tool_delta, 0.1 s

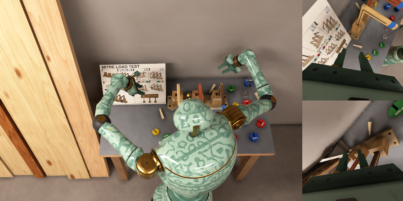R 363 1706 1156, -59 80 12, 69 58 -44, 29. L -135 1667 1000, 53 82 19, 31 2 -95, 40. Base. Camera 1961, -4 87 49, 100 5 0

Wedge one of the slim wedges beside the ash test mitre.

R500533558483499504500 L500500500 B500500500
